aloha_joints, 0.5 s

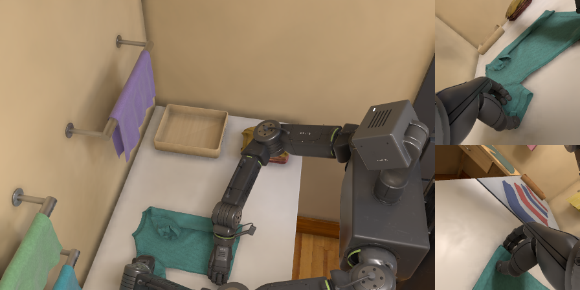R joints 68 22 -93 97 79 -45 -18, 424 76 814, 0 1 -100, 0 100 1, 30, tips 13 18 104, 18 61 105, 3 61 105, -11 61 102, -23 63 91. L joints 75 18 -95 36 127 -59 -81, 646 124 814, 5 1 -100, -14 99 0, 32, tips 13 -17 105, 18 -61 105, 4 -61 105, -10 -62 102, -23 -63 91. Torso joints 696. Base. Camera 322 707 2121, 13 -65 -75, -98 -19 0
[1.315, 0.323, -1.652, 0.629, 2.215, -1.026, -1.408, 0.39, 0.013, -0.017, 0.105, 0.018, -0.061, 0.105, 0.004, -0.061, 0.105, -0.010, -0.062, 0.102, -0.023, -0.063, 0.091, 1.185, 0.381, -1.623, 1.691, 1.376, -0.785, -0.309, 0.38, 0.013, 0.018, 0.104, 0.018, 0.061, 0.105, 0.003, 0.061, 0.105, -0.011, 0.061, 0.102, -0.023, 0.063, 0.091, 0.696, 0.000, 0.000, 0.000]

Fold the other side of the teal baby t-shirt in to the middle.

[1.309, 0.315, -1.649, 0.619, 2.212, -1.020, -1.415, 0.31, 0.013, -0.023, 0.104, 0.018, -0.057, 0.105, 0.004, -0.058, 0.105, -0.010, -0.057, 0.102, -0.023, -0.057, 0.091, 1.181, 0.378, -1.624, 1.681, 1.378, -0.781, -0.328, 0.30, 0.013, 0.022, 0.104, 0.018, 0.057, 0.105, 0.003, 0.056, 0.105, -0.011, 0.056, 0.102, -0.023, 0.057, 0.091, 0.695, 0.000, 0.000, 0.000]
